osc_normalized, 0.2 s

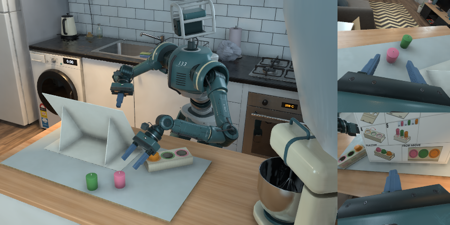R 454 -7 148, 53 63 -57, 77 -64 -1, 0. L 598 423 100, 81 10 -58, 12 -99 -1, 73. Base. Camera 1100 1521 869, -48 -77 -42, -85 52 1

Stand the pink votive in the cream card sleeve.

[0.000, 0.000, 0.000, 0.000, 0.000, 0.000, 1.00, 0.060, 0.013, -0.062, 0.000, 0.000, 0.000, -0.19, 0.000, 0.000, 0.000]
